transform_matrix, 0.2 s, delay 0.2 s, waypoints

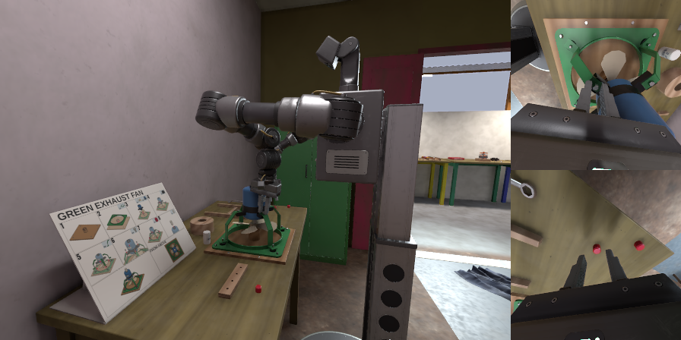R 454 -487 61, -16 14 -98, -64 -76 0, 36. L 343 54 161, 12 -10 -99, 98 -15 13, 16. Base. Camera 51 950 459, 34 -93 -14, -94 -34 0
right matrix: 0.746 -0.645 -0.164 0.454 -0.630 -0.764 0.140 -0.487 -0.215 -0.001 -0.977 0.061; gripper: 0.036
left matrix: 0.163 0.980 0.118 0.343 0.983 -0.151 -0.102 0.054 -0.082 0.133 -0.988 0.161; gripper: 0.016
base: 0.000 0.000 0.000

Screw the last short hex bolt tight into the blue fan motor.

right matrix: 0.746 -0.645 -0.164 0.455 -0.630 -0.764 0.140 -0.487 -0.215 -0.001 -0.977 0.062
left matrix: -0.612 0.782 0.114 0.343 0.776 0.622 -0.103 0.054 -0.152 0.026 -0.988 0.161; gripper: 0.008
